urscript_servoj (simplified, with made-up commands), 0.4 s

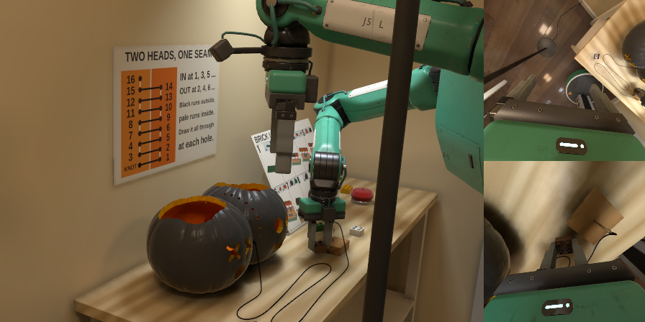R joints 63 47 -98 124 -122 78 -26, 400 -174 795, 1 1 -100, -95 -30 -1, 30. L joints 119 63 -105 97 104 -99 33, 566 419 1163, 0 0 -100, 0 -100 0, 110. Torso joints 661. Base. Camera 636 1219 1345, -2 -97 -24, -100 1 5
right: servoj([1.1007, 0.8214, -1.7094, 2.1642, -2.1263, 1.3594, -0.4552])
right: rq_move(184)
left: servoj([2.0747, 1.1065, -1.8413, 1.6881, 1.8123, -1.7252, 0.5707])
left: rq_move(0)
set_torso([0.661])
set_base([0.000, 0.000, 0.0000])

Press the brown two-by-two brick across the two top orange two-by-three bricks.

right: servoj([1.2163, 0.9668, -1.6526, 2.2189, -1.9714, 1.3917, -0.5676])
right: rq_move(254)
left: servoj([2.0723, 1.1082, -1.8424, 1.6914, 1.8104, -1.7216, 0.5718])
set_torso([0.664])
set_base([0.000, 0.000, -0.0001])
